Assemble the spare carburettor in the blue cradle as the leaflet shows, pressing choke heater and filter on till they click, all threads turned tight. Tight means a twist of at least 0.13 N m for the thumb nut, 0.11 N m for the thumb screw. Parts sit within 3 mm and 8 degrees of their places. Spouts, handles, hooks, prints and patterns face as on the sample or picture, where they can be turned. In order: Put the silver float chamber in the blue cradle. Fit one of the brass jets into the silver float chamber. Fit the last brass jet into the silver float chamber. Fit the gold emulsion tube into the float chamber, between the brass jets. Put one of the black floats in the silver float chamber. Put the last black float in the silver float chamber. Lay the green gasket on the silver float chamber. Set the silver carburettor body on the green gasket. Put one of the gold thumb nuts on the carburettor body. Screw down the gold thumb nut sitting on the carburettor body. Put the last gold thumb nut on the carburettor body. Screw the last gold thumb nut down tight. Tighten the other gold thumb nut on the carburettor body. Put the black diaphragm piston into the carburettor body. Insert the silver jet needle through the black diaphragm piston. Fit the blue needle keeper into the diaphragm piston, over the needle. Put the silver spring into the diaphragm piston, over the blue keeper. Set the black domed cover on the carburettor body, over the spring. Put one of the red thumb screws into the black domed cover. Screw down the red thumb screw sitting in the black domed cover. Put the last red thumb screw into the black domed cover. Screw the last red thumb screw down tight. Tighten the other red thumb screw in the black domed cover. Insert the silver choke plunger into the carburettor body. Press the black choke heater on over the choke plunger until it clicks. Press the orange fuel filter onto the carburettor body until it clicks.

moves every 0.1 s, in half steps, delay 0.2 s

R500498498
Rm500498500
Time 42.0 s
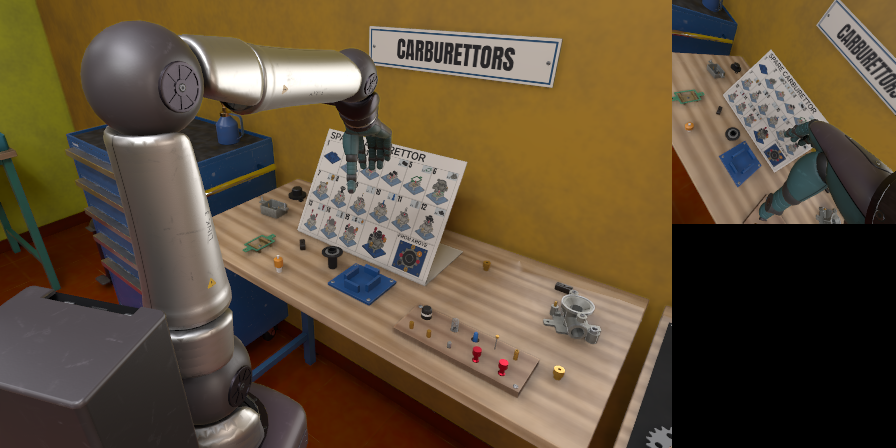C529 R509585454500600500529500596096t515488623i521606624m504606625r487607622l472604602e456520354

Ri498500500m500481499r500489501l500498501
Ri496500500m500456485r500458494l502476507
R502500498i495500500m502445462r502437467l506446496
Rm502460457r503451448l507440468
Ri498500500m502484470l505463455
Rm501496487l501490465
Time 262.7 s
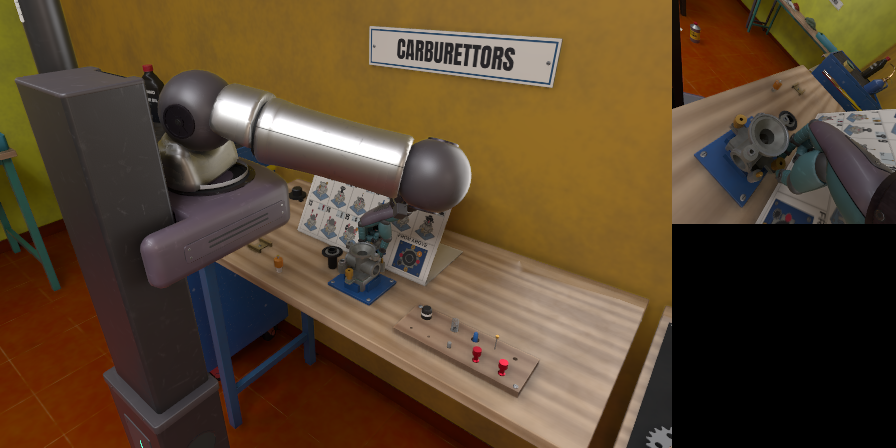C529 R519646481500600500410500544003t511534624i516559625m507544573r490540566l479540559e530560392

Rt503494500i499506500
Rt501494500i500505500
Rt495498500i505502500
Rt489502500i511498500
Rt487506500i512495500
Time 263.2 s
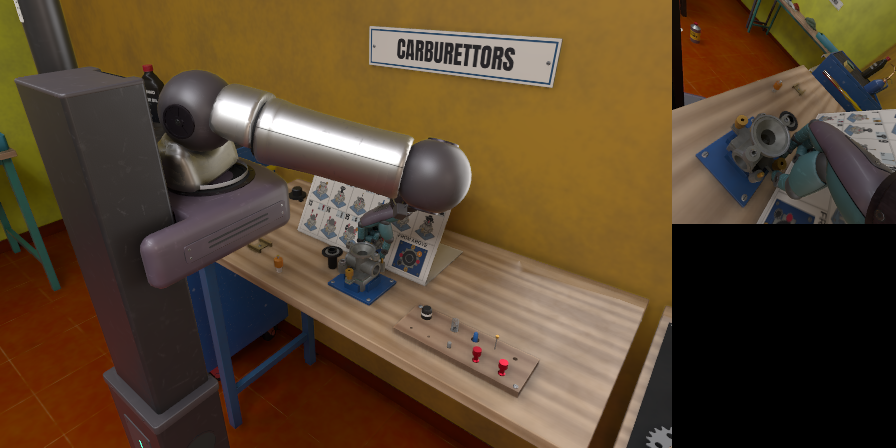C529 R519646480500600500410500544011t513528624i517564625m507544573r490540566l479540559e530560392

Rt491508500i508493500
Rt499509500i501492499
Rt507511499i496489497
Rt511512498i494487496
Rt511506499i496492498
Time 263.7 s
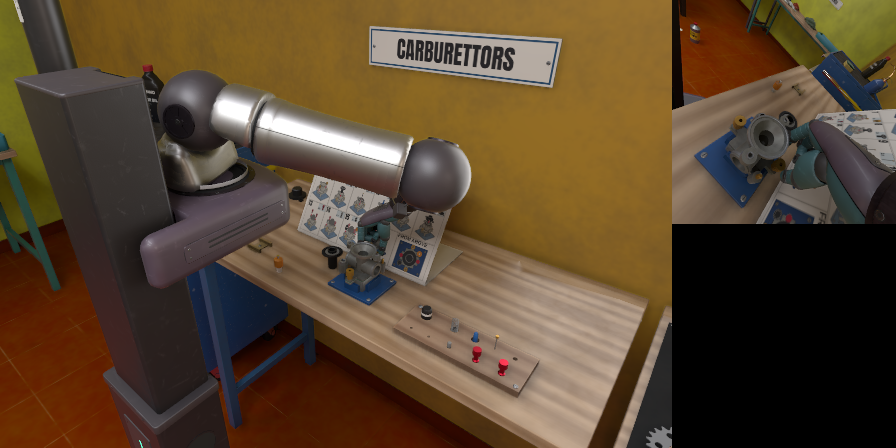C529 R519646481500600500410500544000t502537624i528557625m507544573r490540566l479540559e530560392

hold
Rt510505499i495492497
Rt510506498i495492496
Rt511507498i495492496
Rt512508497i496491496
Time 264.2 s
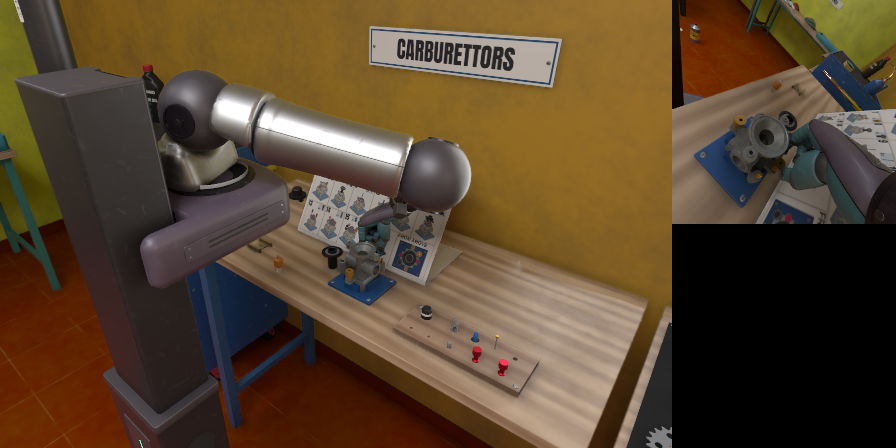C529 R519646481500600500410500544000t506537624i523557626m507544573r490540566l479540559e530560392

Ri496490496
Rt511510496
hold
Rt505498500i499503500
Rt504495500i499506500
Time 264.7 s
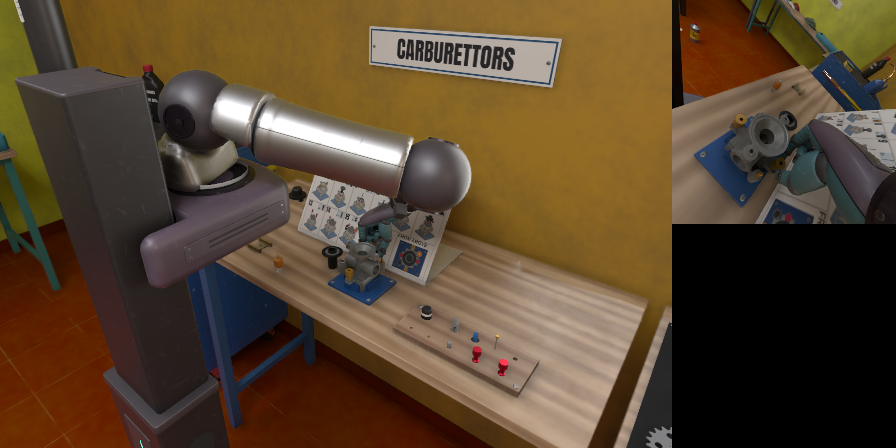C529 R519646481500600500410500544003t512534624i516559625m507544573r490540566l479540559e530560392

Rt503495500i499506500
Rt498497500i503503500
Rt491500500i509500500
Rt487505500i512496500
Rt488507500i510494500
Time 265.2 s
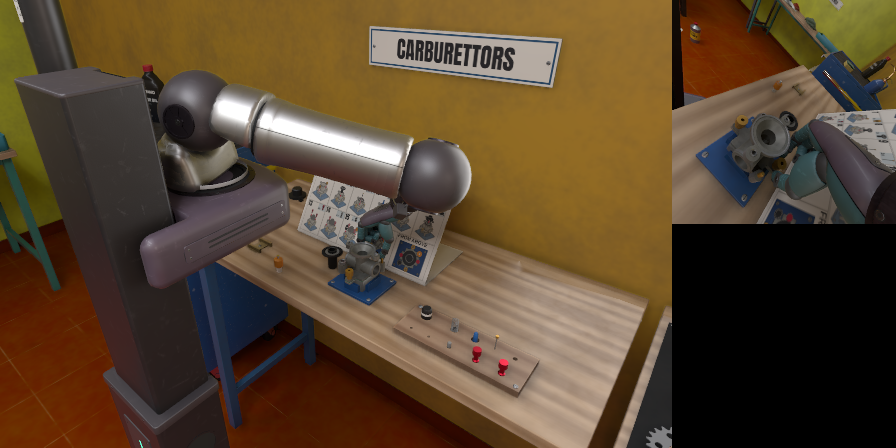C529 R519646480500600500410500544011t514528624i517565626m507544573r490540566l479540559e530560392

Rt496508500i504492500
Rt504510499i497490498
Rt510512498i494487496
Rt511507499i495491497
hold
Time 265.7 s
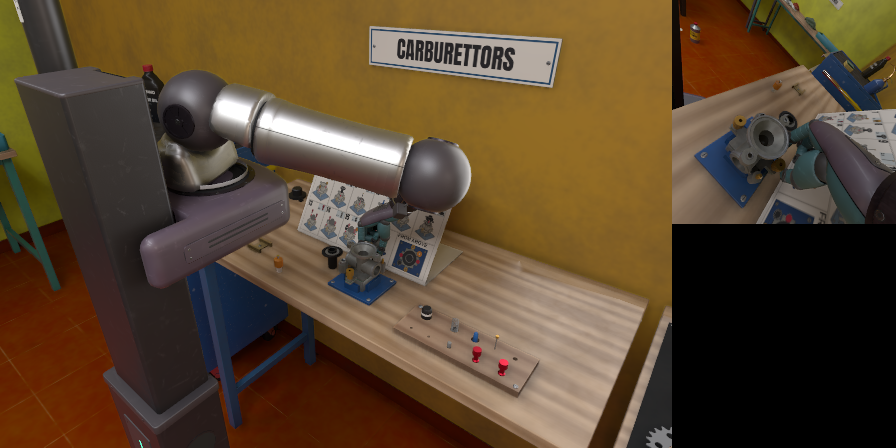C529 R519646481500600500410500544000t504539624i526555625m507544573r490540566l479540559e530560392

Rt510505499i496493497
Rt510506499i495492497
Rt511507498i495492496
Rt511507497i495491496
Rt511509497
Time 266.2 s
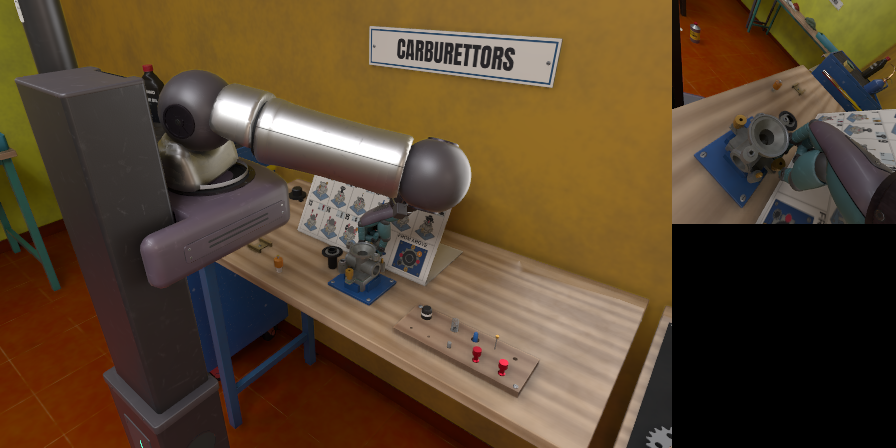C529 R519646481500600500410500544000t507537624i522558626m507544573r490540566l479540559e530560392

Rt511510496i497490496
hold
Rt506498500i498502500
Rt504496500i499504500
Rt503494500i499506500
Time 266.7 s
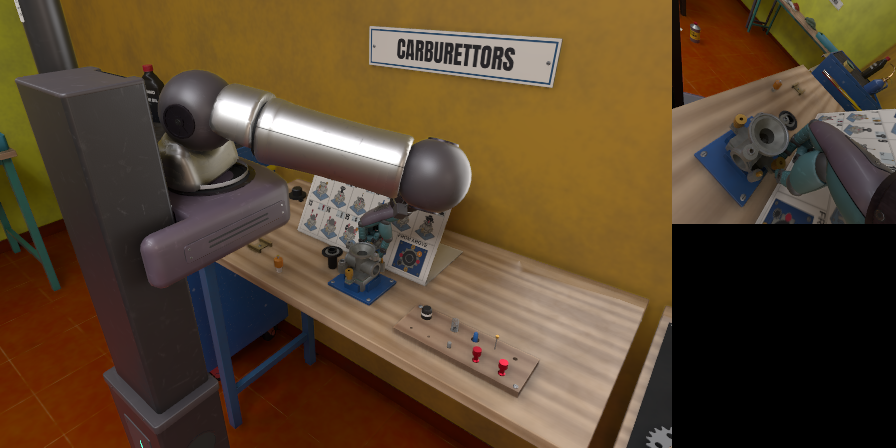C529 R519646481500600500410500544004t512533624i516560625m507544573r490540566l479540559e530560392

Rt500496500i501504500
Rt493499500i506501500
Rt488503500i511497500
Rt487507500i512494500
Rt493508500i507493500
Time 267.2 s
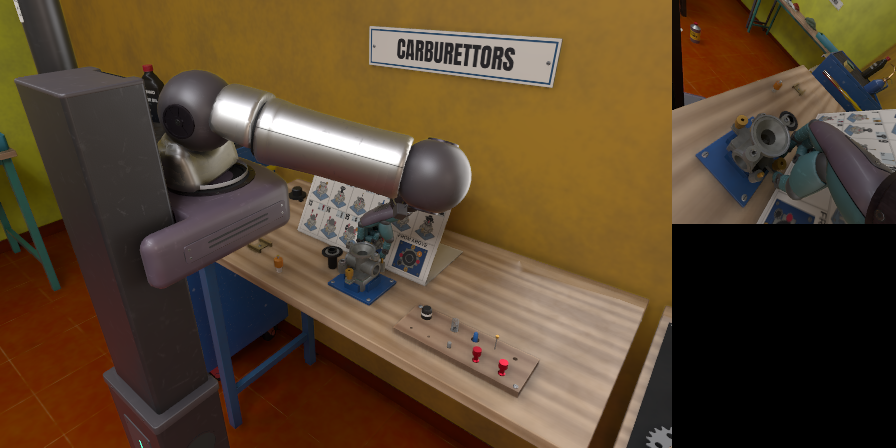C529 R519646480500600500410500544011t511528624i519564625m507544573r490540566l479540559e530560392

Rt501509500i500491499
Rt508511499i495488497
Rt510511498i494487496
Rt511506499i496493497
Ri496493497
